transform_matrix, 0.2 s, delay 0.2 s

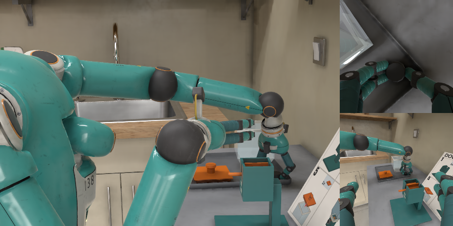R 388 -46 279, 35 92 -17, 94 -34 7, 126, tips 0 -75 146, 12 74 147, -12 74 147. L 649 379 23, 17 28 -94, 70 -71 -8, 25, tips 0 22 145, 12 -21 146, -12 -20 146. Base. Camera 232 -974 529, 8 97 -22, 100 -9 -2
right matrix: -0.006 0.936 0.352 0.388 0.183 -0.345 0.921 -0.046 0.983 0.070 -0.169 0.279; gripper: 0.126; thumb: 0.000 -0.075 0.146; index: 0.012 0.074 0.147; middle: -0.012 0.074 0.147
left matrix: 0.689 0.703 0.175 0.649 0.648 -0.706 0.284 0.379 0.323 -0.083 -0.943 0.023; gripper: 0.025; thumb: 0.000 0.022 0.145; index: 0.012 -0.021 0.146; middle: -0.012 -0.020 0.146
base: 0.000 0.000 0.000

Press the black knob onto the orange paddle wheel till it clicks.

right matrix: -0.007 0.936 0.352 0.388 0.183 -0.345 0.921 -0.046 0.983 0.071 -0.169 0.279
left matrix: 0.690 0.703 0.175 0.650 0.648 -0.707 0.285 0.378 0.324 -0.083 -0.942 0.032; gripper: 0.010; thumb: 0.000 0.007 0.140; index: 0.012 -0.007 0.141; middle: -0.012 -0.008 0.142
